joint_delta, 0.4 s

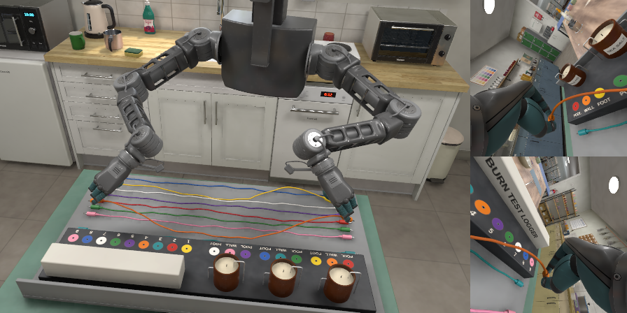R joints 65 38 -70 82 13 -78 37, 710 -326 138, 14 -61 -78, 98 -1 18, 2, tips 15 35 124, 16 59 125, 6 45 62, -10 43 55. L joints 70 53 -75 105 25 -105 66, 578 369 163, -8 47 -88, -85 -50 -19, 2, tips 16 -34 124, 16 -58 125, 7 -45 63, -10 -43 56. Torso joints 493. Base. Camera 1387 269 899, -78 -21 -59, -28 96 3

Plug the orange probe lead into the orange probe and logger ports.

R516417567453509449618498t501509498i501491497m500500500r500500500 L501476550447521539592498t501491498i501508497m500500500r500501500 T501 B500500500
